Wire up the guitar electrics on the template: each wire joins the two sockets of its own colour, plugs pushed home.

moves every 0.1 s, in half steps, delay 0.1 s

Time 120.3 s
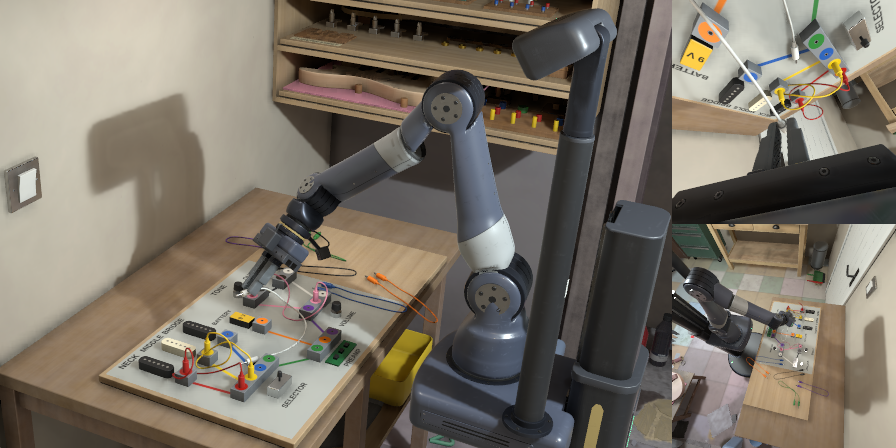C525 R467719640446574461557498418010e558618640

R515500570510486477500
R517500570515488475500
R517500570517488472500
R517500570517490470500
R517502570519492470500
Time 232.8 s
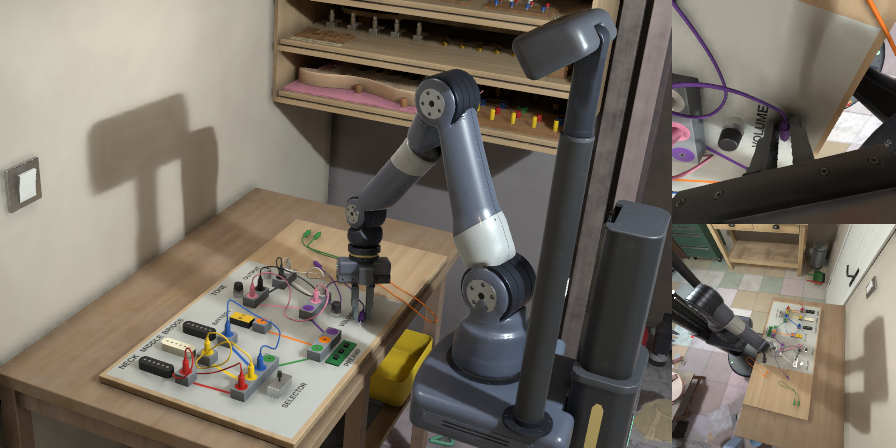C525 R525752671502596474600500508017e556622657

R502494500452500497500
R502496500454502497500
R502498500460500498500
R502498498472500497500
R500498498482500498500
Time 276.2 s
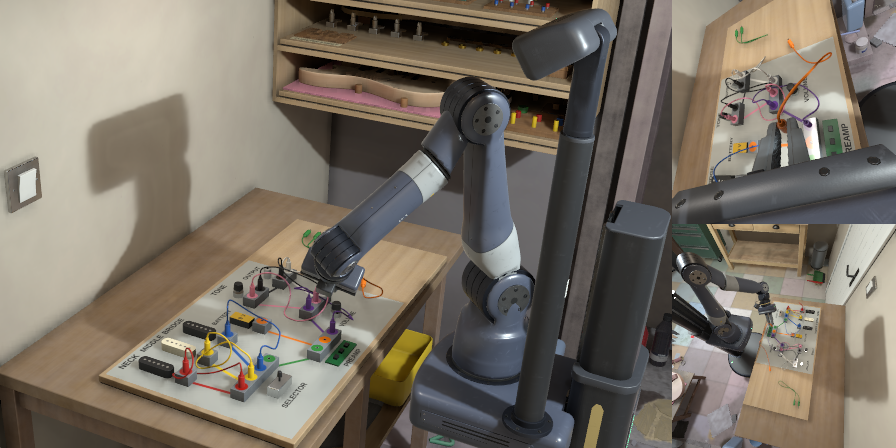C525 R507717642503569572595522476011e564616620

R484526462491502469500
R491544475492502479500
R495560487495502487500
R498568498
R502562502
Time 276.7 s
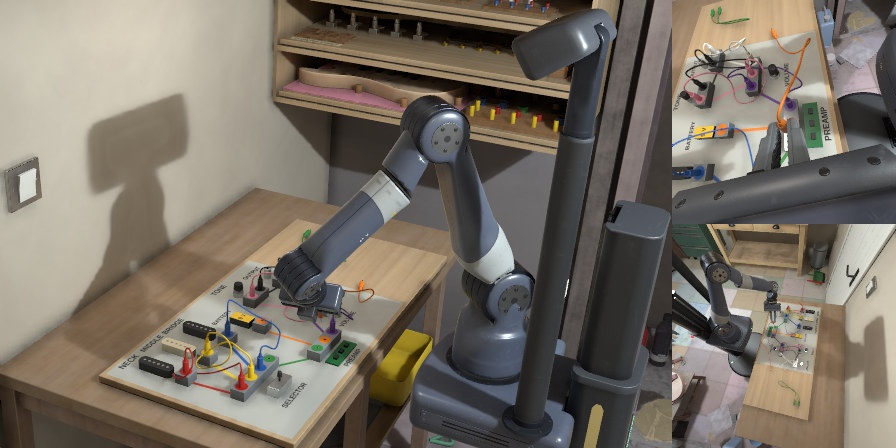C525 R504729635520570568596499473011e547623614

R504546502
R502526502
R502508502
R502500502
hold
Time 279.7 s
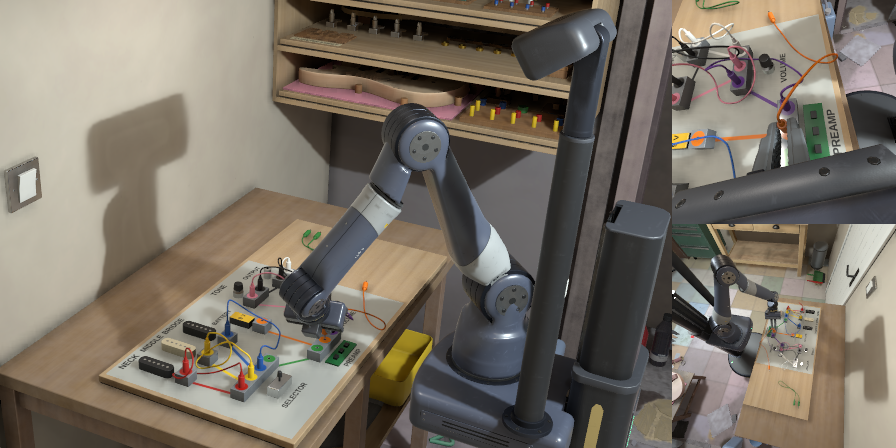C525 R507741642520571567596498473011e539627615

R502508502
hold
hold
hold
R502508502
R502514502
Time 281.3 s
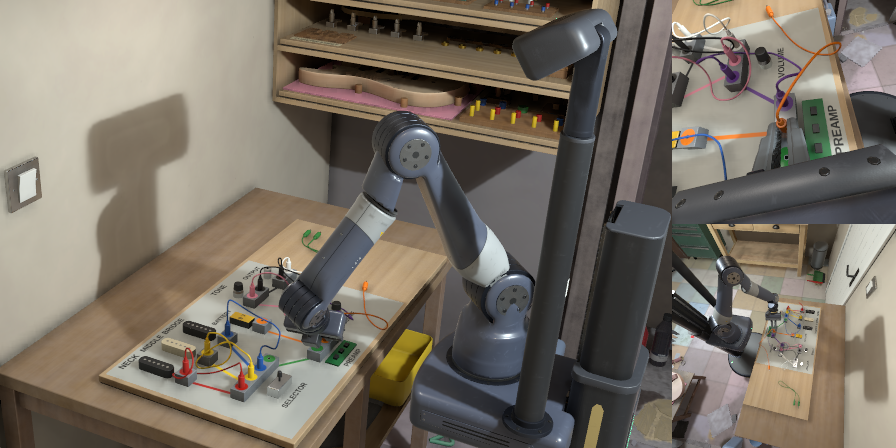C525 R507745642521570568596499473011e535630613

hold
hold
R500500502500500502510
R500500502500500500506
hold
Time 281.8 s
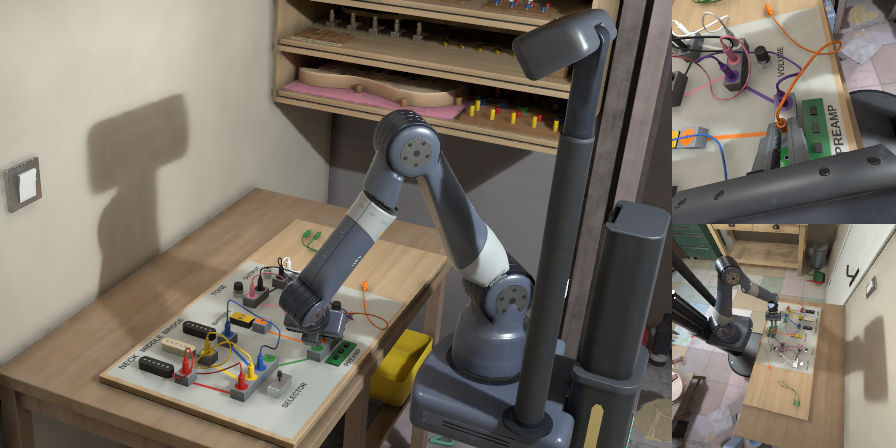C525 R507745642520571567596499472016e536629614

hold
R500492496
R499484490
R498462482
R494430477500500502500
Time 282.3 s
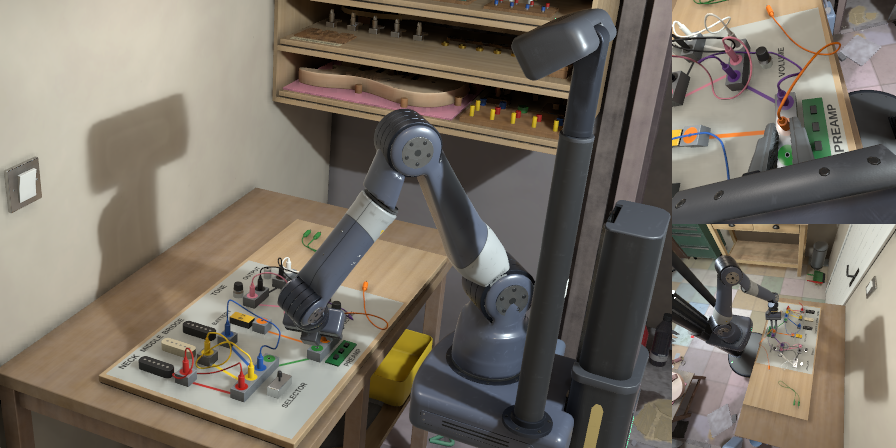C525 R506743641521571567596498473017e536629613

R498418486499502506503
R506428503501508512500
R510450517504514521500
R513476528505522531500
R516496534504528539500
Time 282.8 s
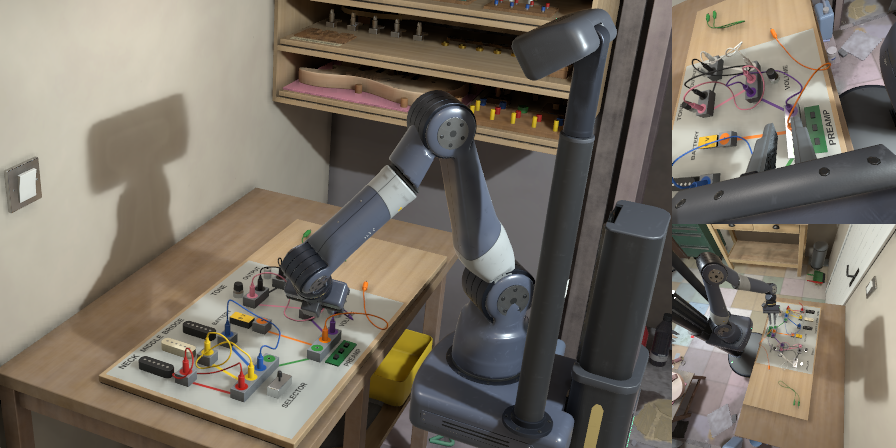C525 R506726639517572567594508467020e551620617

R518500536504530543500
R518500536503530545500
R518500536501532544500
R518500538499534544500
R518498538499534544500
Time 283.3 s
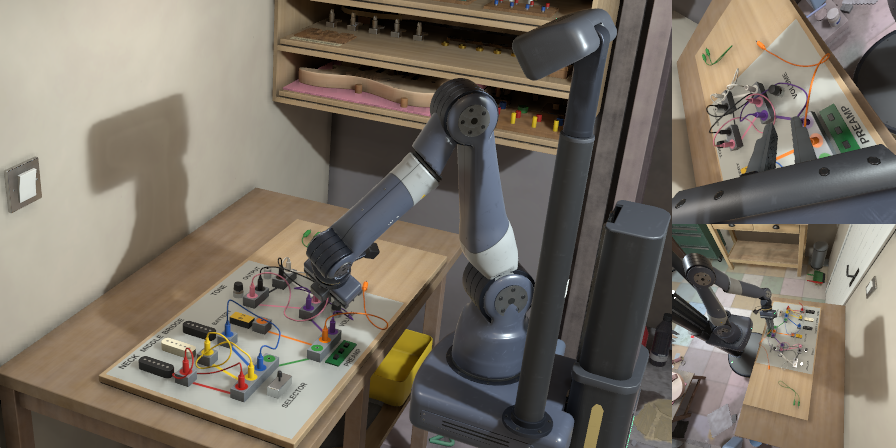C525 R511725648507575566571543444020e560616622

R518498536497534544500
R518500536495536544500
R518500536495538544500
R518500536495538544500
R518500536493540544500
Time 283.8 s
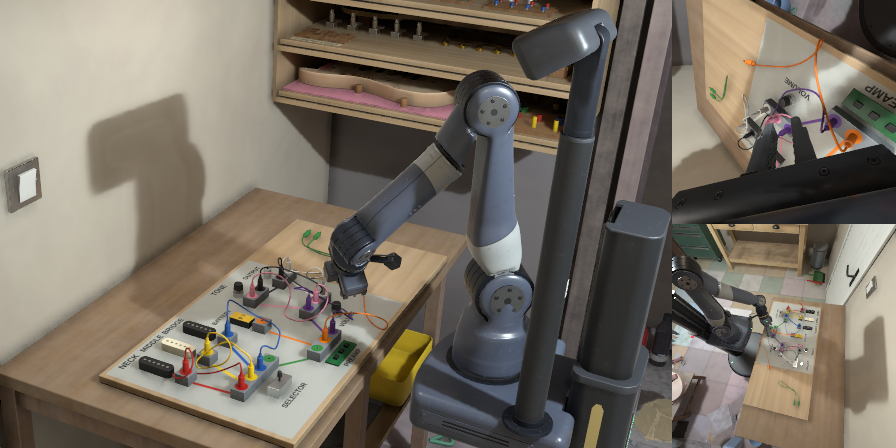C525 R515725658497577564525562426020e570614626

R518498536491540543500
R516498536491542543500
R518500536492542541500
R518500536492542541500
R518498536492544541500
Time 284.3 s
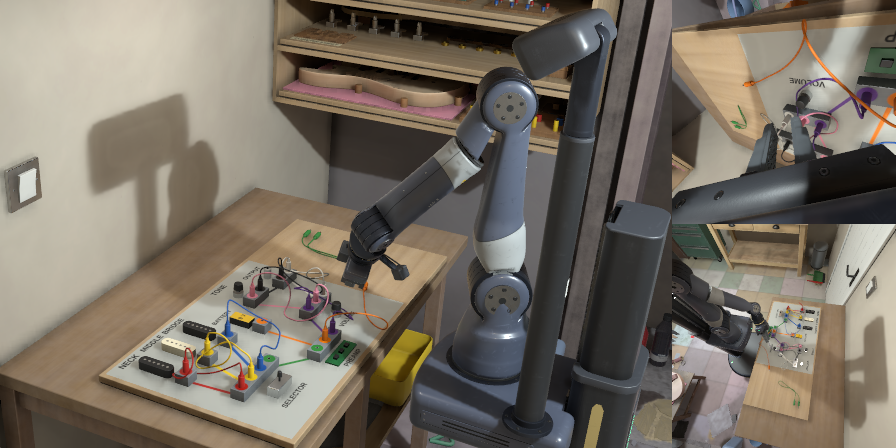C525 R520725668489579561469555423020e579613628

R516498536490544541500
R516500536490544541500
R518500536490544541500
R518502534490544541500
R517510532490542537500
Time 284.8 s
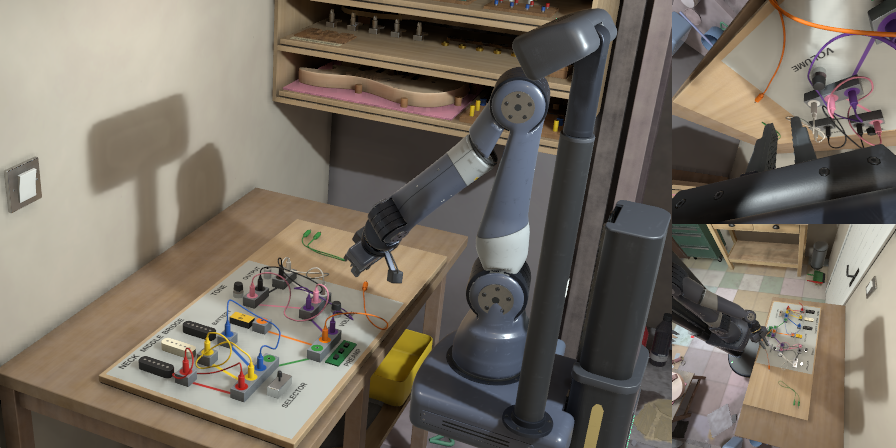C525 R525725678483578560422526443020e585612628

R513522528491536529500
R510538521494524521500
R505556513497514512500
R502564504497506506500
R500560500
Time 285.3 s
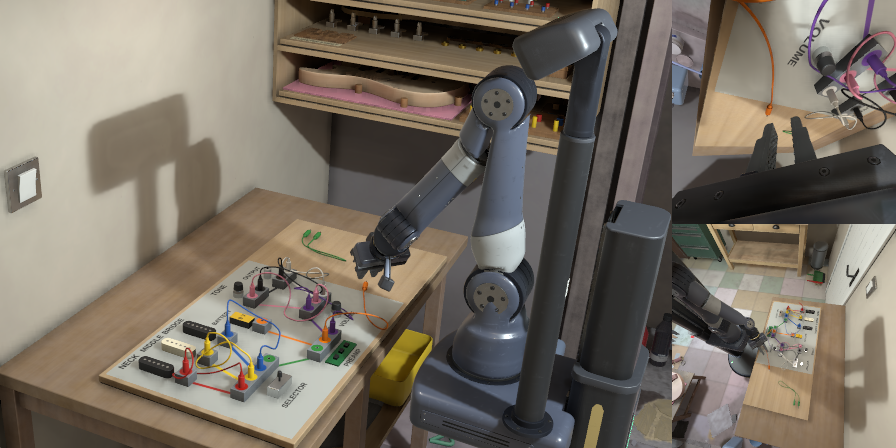C525 R528734685480578560406502467020e575613633

R502548498
R500532500
R500516500
hold
R500500500
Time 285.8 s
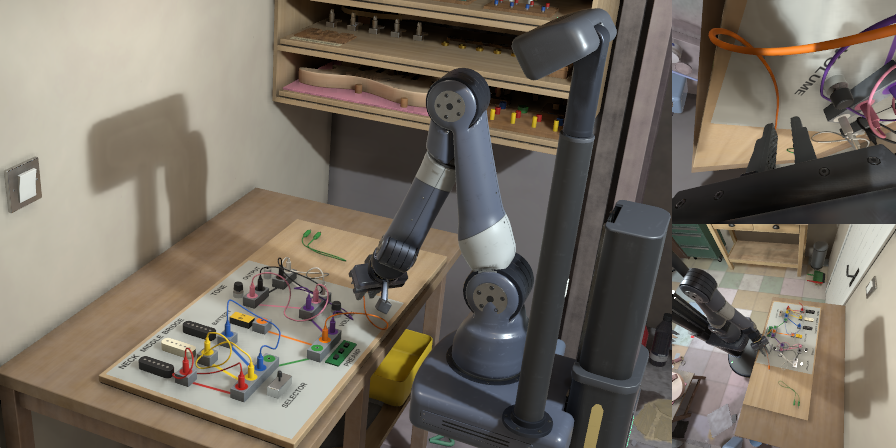C525 R528745684480578560406501467020e559617641

hold
hold
R502482502
R502466504500502500500
R502466514502512500500
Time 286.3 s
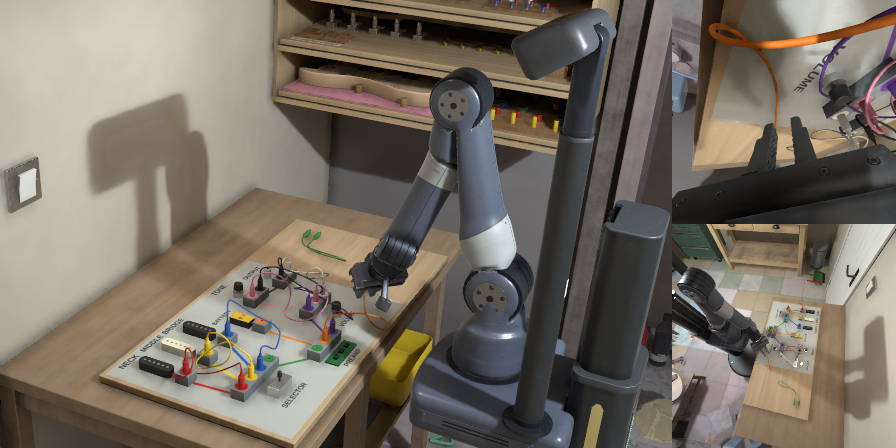C525 R528743685480578560406501467020e561617640

R503476526504524500500
R506488539506540501500
R507498547506550501500
R505506545504546500500
R504514535504536500500
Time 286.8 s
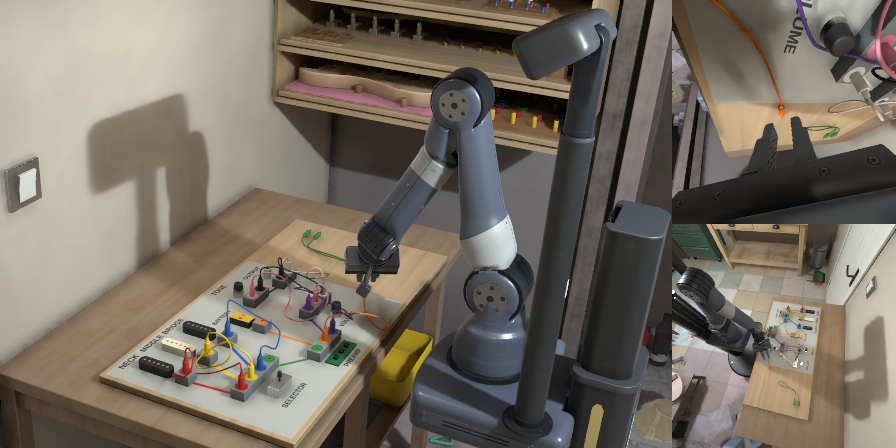C525 R529739694500575566400501499020e561617640

R504526519502520500500
R501536508500508500500
R502524502
hold
hold
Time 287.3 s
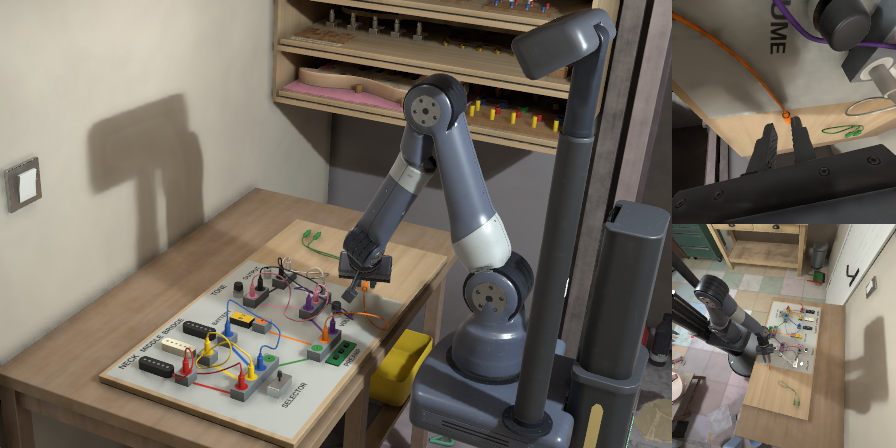C525 R529745697510574566401501513020e550622646

R500500500
R500500502
R501502514504500500500
R501506526506502499500
R502510536506502499500
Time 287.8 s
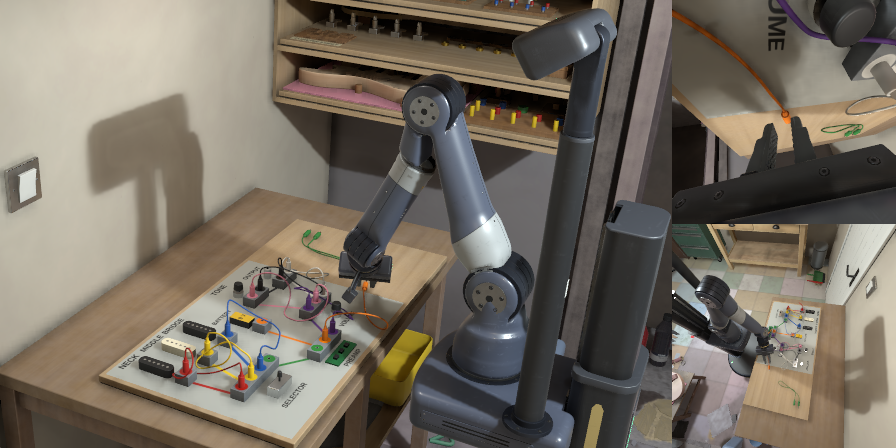C525 R529746699509573568401501513020e550622646

R502510538506502499500
R501516524
R501520508502500500500
R500520500
R500514498
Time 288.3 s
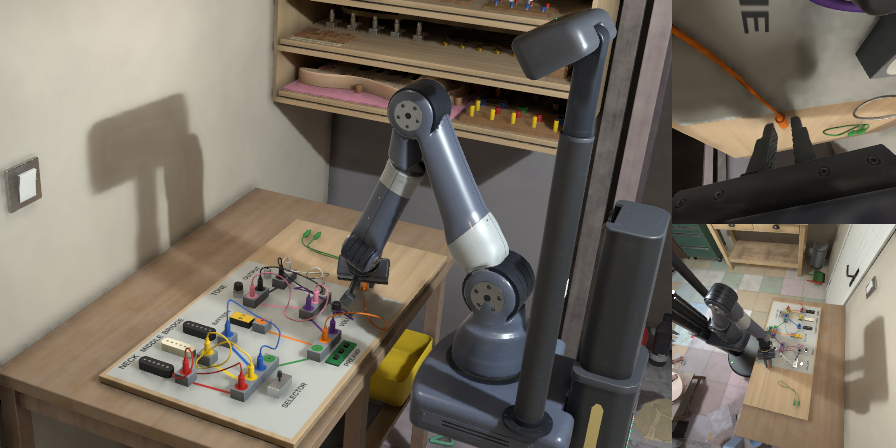C525 R529750706511571570401501514020e544627652

R502508500
R502502500
hold
hold
R502502500500500500480
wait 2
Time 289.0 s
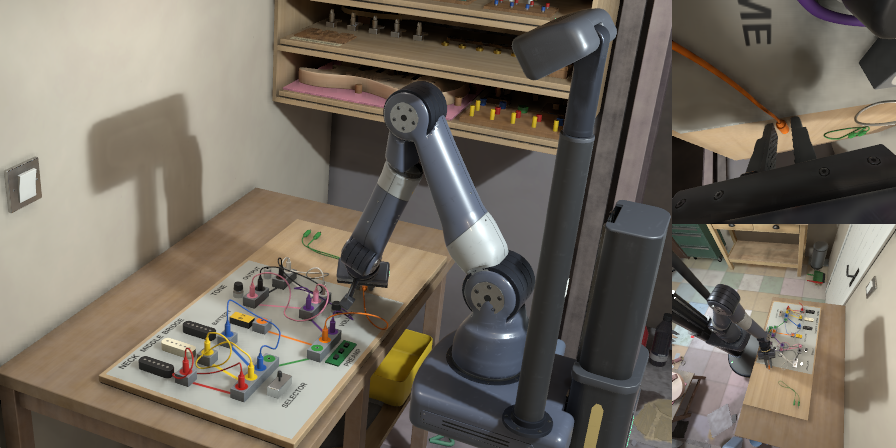C525 R529751706511570570401501514016e542628653

hold
hold
hold
R502484500
R502462500
R502444500
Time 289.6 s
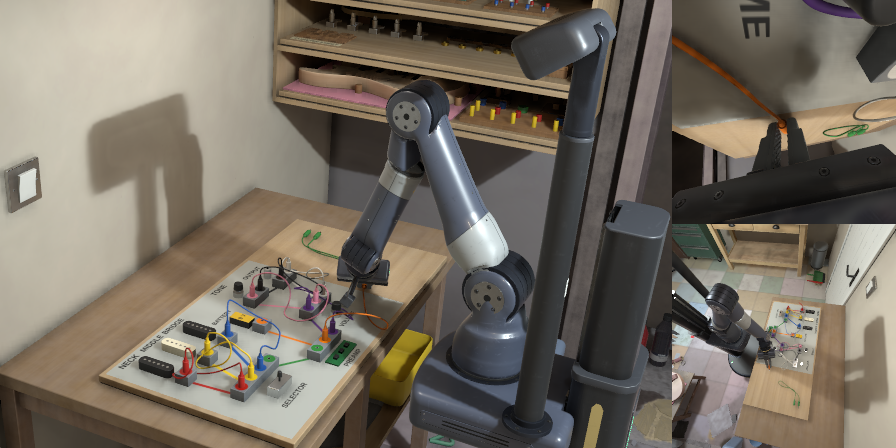C525 R529749706511570570401501514011e544627653

R502430500
R500412500
R498400498500498498500
R493404491499488490500
R485422486498478480500
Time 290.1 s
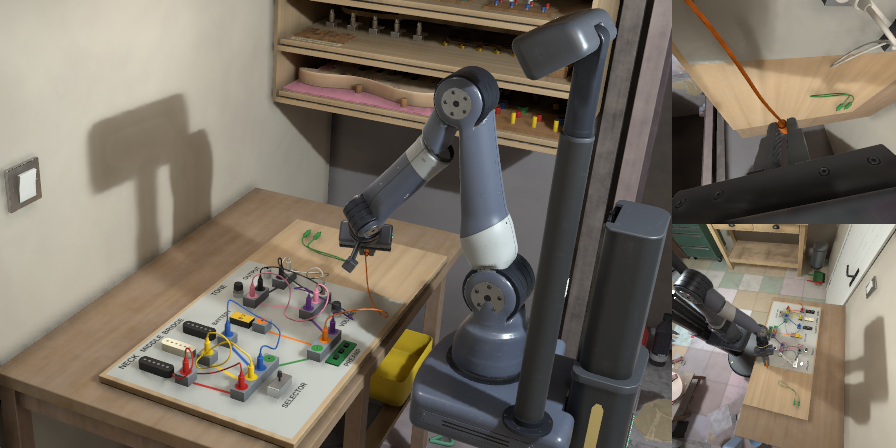C525 R529726705510571570401502512011e563616641

R476452481497470470500
R468478477496462463500
R467492472494456459500
R467498470495454457500
R467500470496456457500
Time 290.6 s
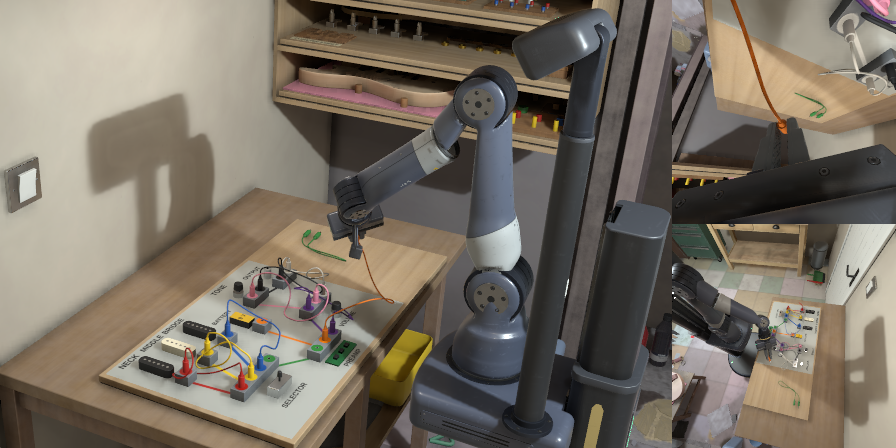C525 R521717698509571570408533478011e571614635

R465500472496456459500
R465500472494456459500
R467500470494458459500
R467500470496458459500
R467500472496456459500
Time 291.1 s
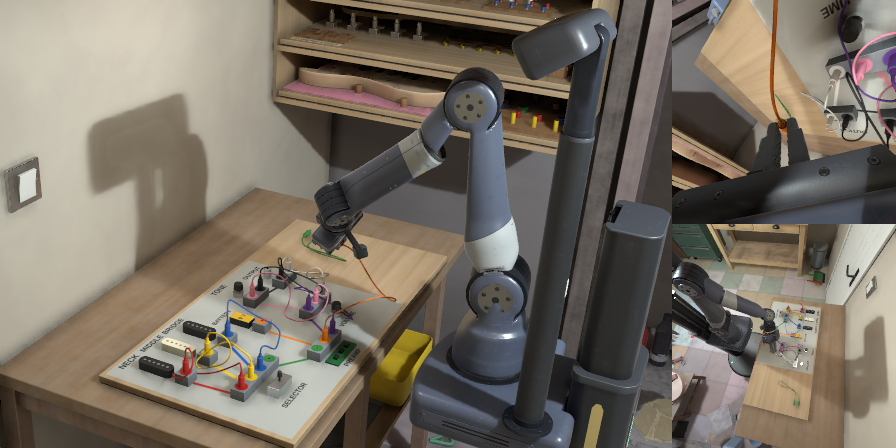C525 R512717690508571570444562444011e565615634

R467500472496458459500
R467500470496460459500
R465500470496460459500
R467500472496458459500
R467500472496460461500
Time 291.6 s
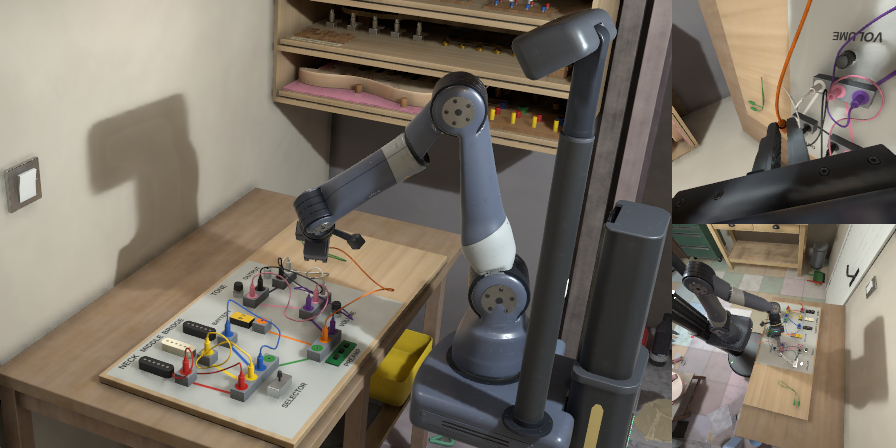C525 R502717682508570571498571430011e559617632

R467500470498460462500
R467500470498460462500
R467500472496462459500
R465500472496462459500
R467500470496460461500
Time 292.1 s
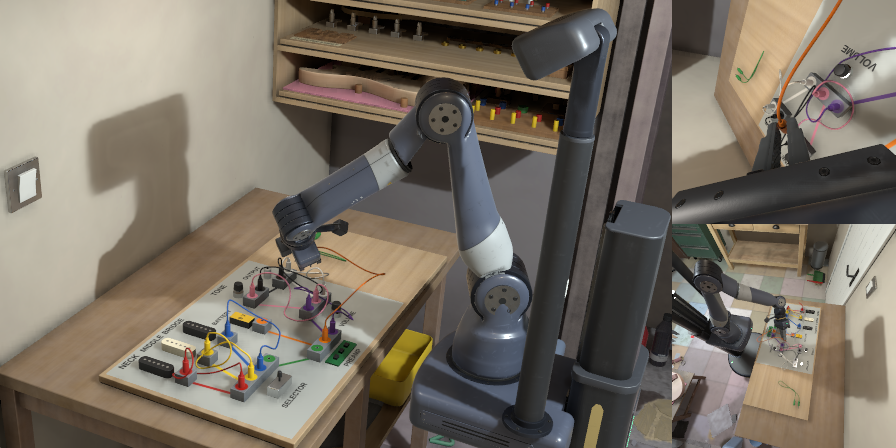C525 R492717674508570571549559436011e552619630

R467498470496462463500
R467498472496462461500
R467500472496462461500
R467500470496462461500
R467500470496464463500
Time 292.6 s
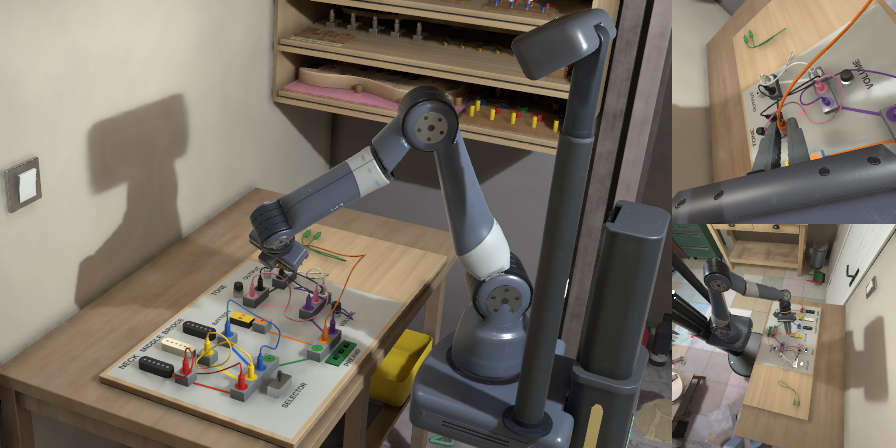C525 R482717665507570571586532460011e545622627

R467502472496464463500
R473512475495468467500
R476526479495472473500
R483546486496480481500
R493562493499490490500
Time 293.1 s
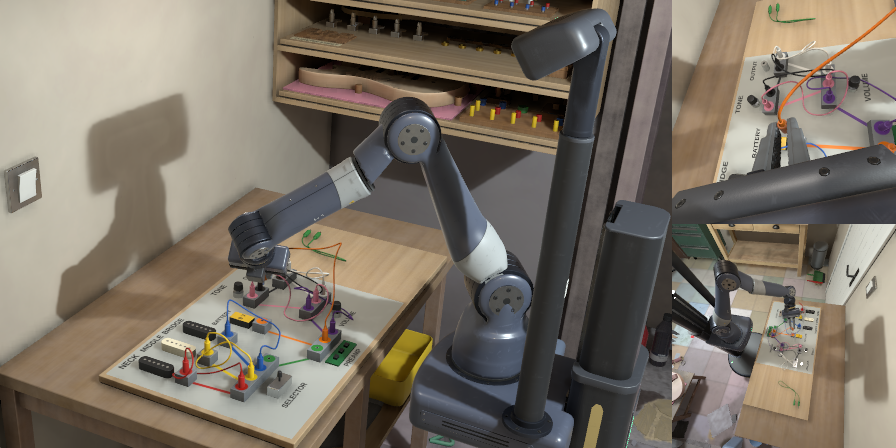C525 R474722658508571570599502487011e538627624

R498564498500496496500
R502560500
R504544502
R502526502
R502510502
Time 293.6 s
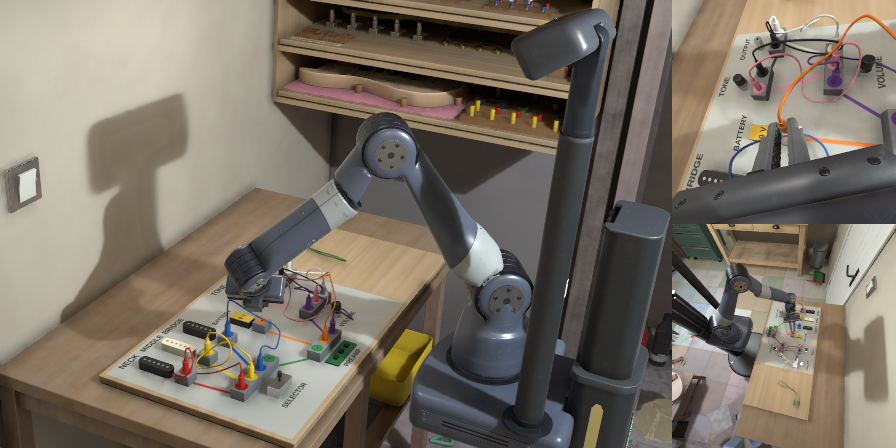C525 R474737658508571570599499490011e528634622

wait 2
R502498500
R502500500
R506502505498500500500
R511506511496500500500
R509510509
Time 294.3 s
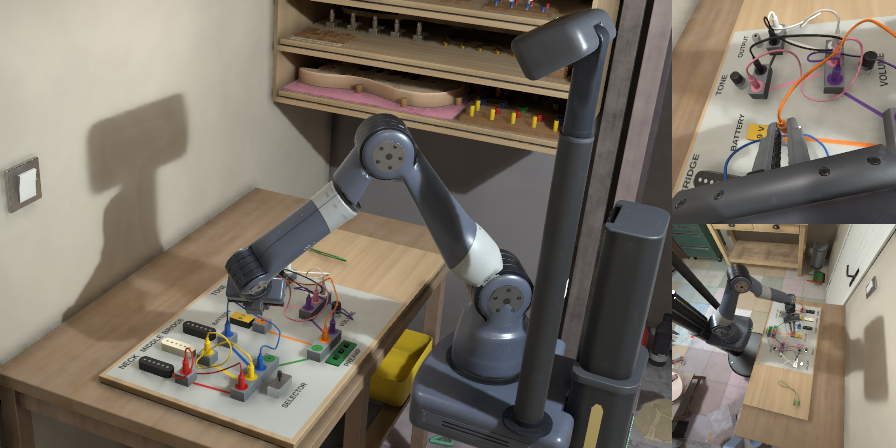C525 R474739658508572569599499490011e527634622

R504512502
R500508498
R500502496
R501498492
R499498492
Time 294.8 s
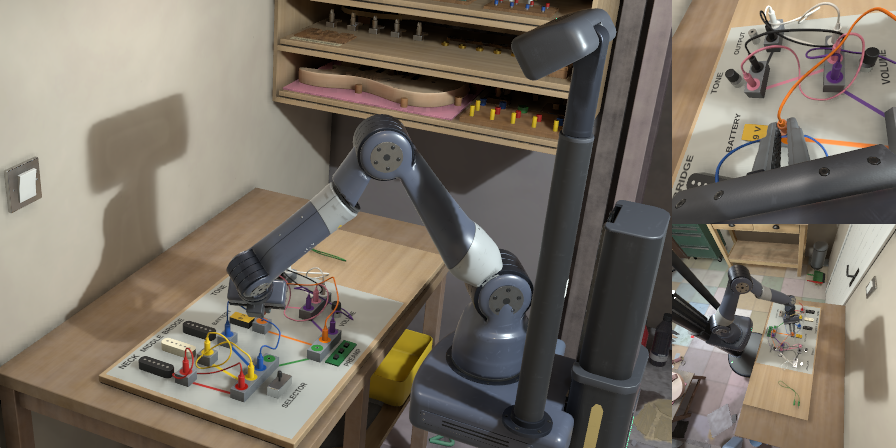C525 R475741658508572569599498490011e527635623

R501498494
R502500498
R502502500
R502504502
R502504502
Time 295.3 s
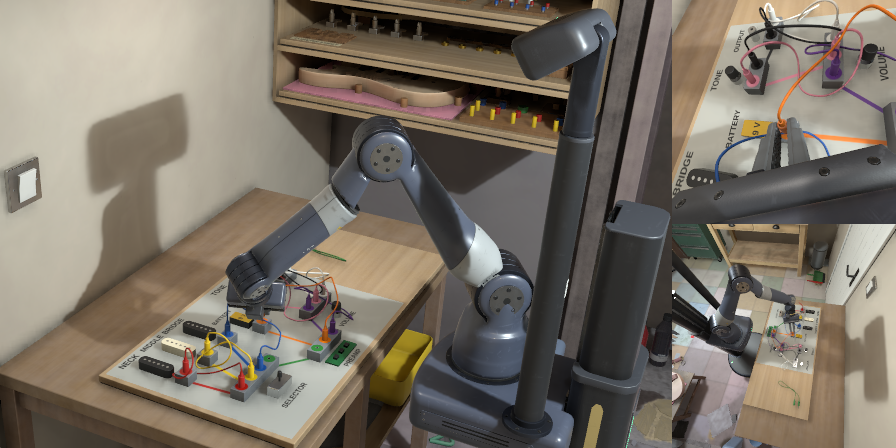C525 R474741657508572569599498490011e526635622

R502506500
R502506500
hold
hold
hold
R502504500
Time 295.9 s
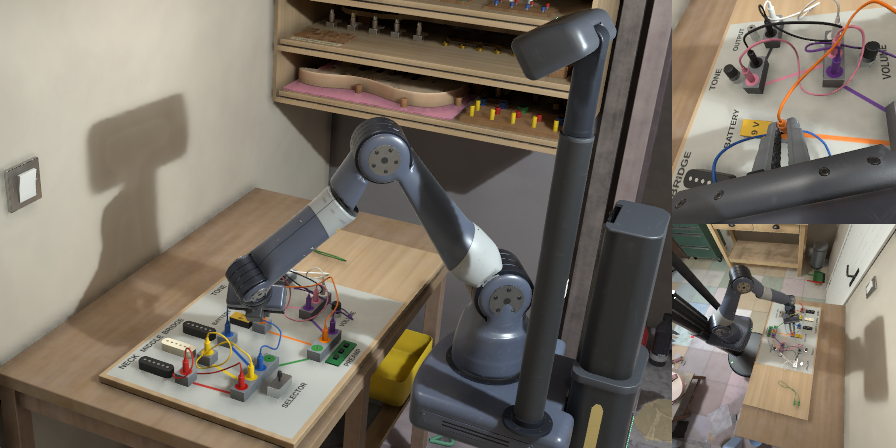C525 R474742657508572569599498490011e526636622

R502506500
R502508500
R502508500
hold
hold
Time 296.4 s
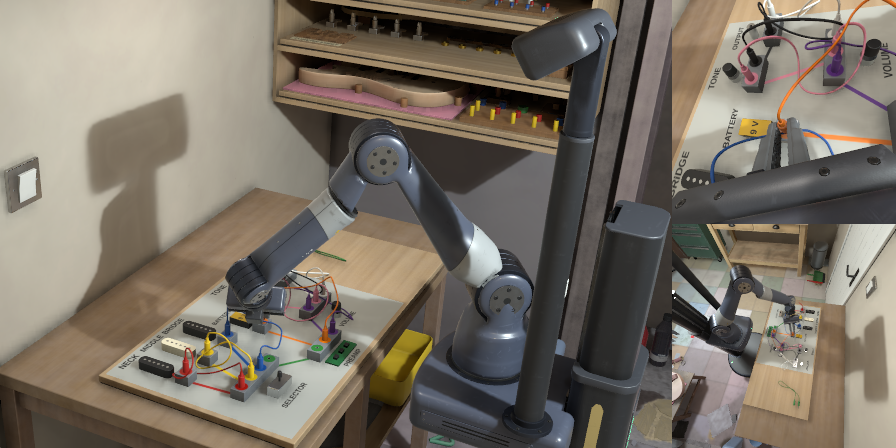C525 R474743657508571570599499490011e525637622

R502502500
R502498500
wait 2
R502498500498500500510
R502498500498500500506
hold
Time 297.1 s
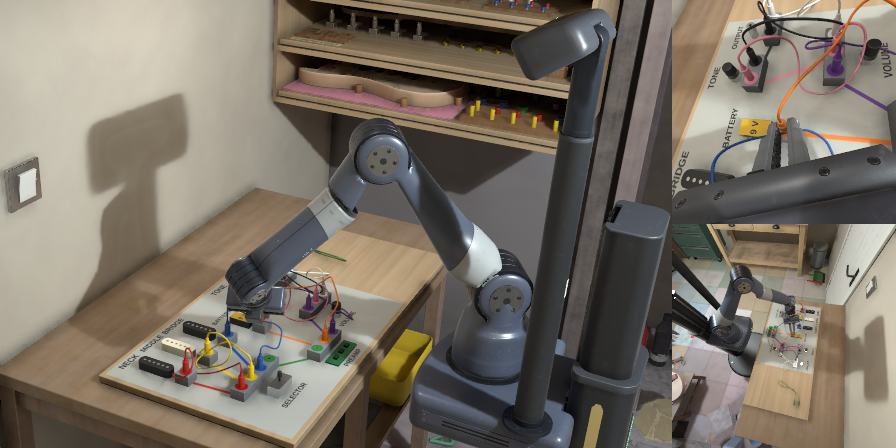C525 R474743657508572569599498490012e525636622

hold
R503502508
R504506519
R504508519
R503510508
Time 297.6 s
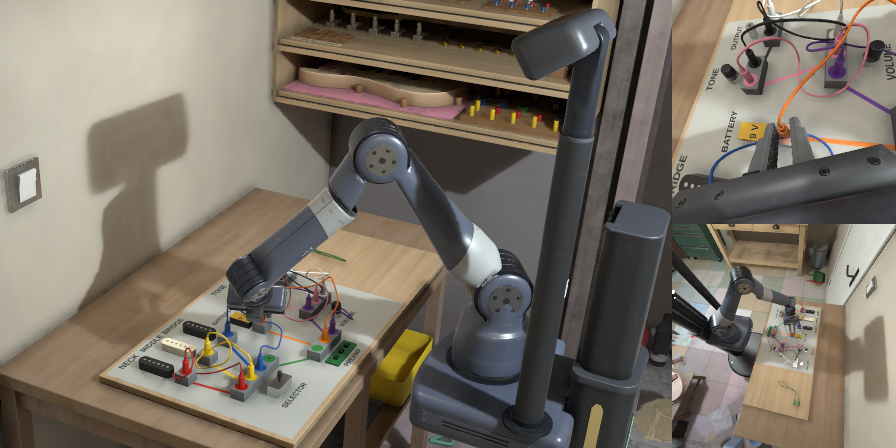C525 R474744659508572568599498490017e525637623

R501508492
R501502476
R500496480
R502490500
R502482516
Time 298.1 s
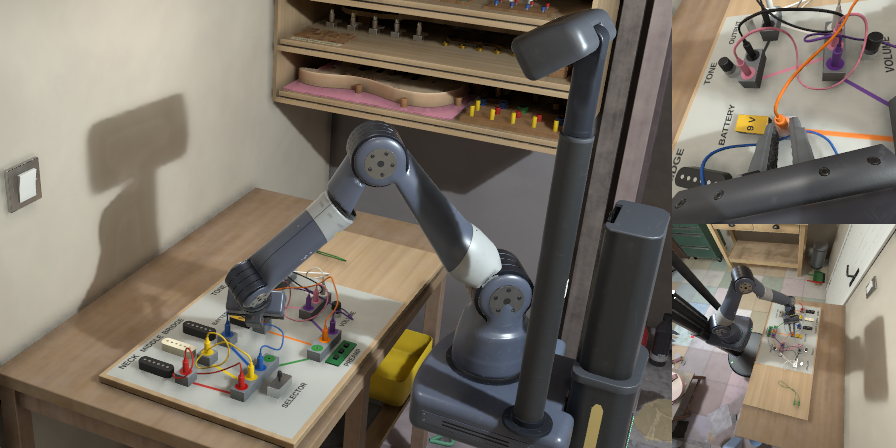C525 R474745656508572569599498490017e524638622

R504476523
R504474517
R504472504
R502478498
hold
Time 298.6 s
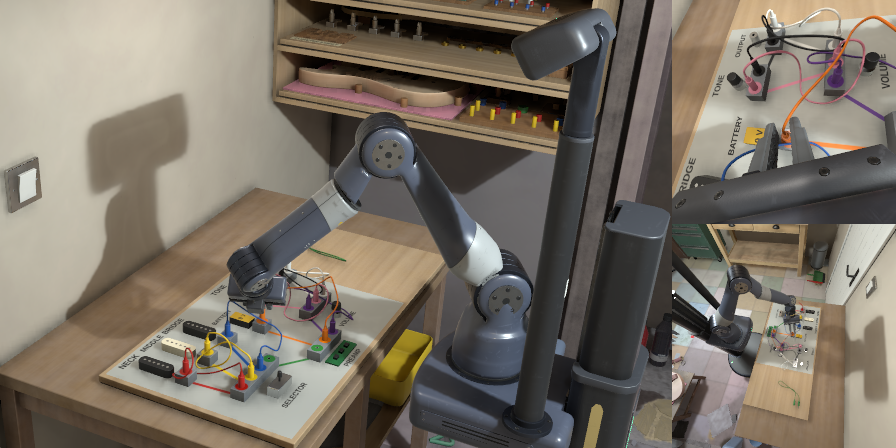C525 R474739659508573568599498490017e527634624

hold
R502498500500500500483
R502498500
hold
hold
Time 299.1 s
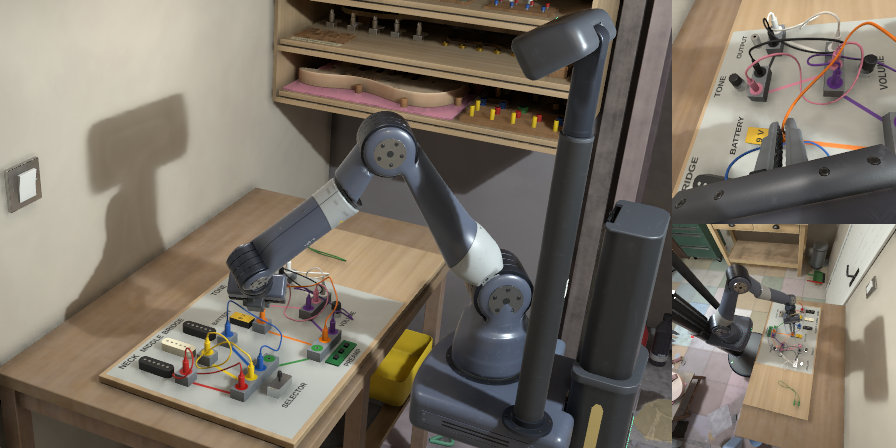C525 R474738659508572568599498490006e528634624

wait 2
R502504500
R502510500
R502520502
R502528502
R502530500
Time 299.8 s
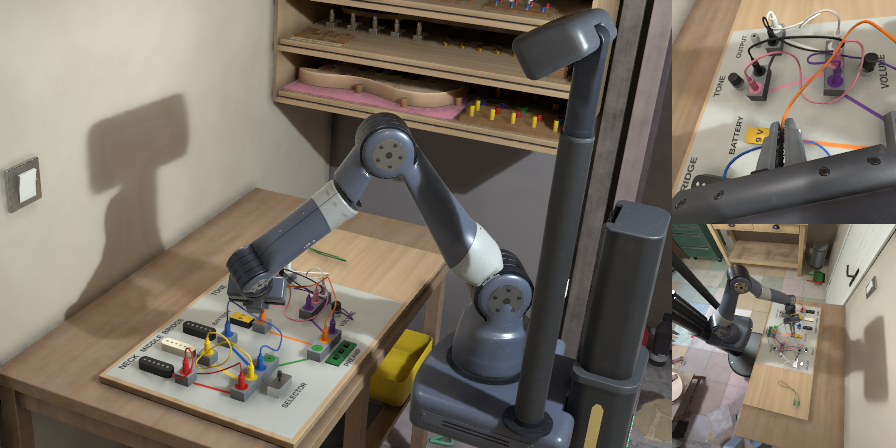C525 R474739659508572569599498490005e527635623

R502536500
R502534500
R502530500494500499500
R504522500
R504514500
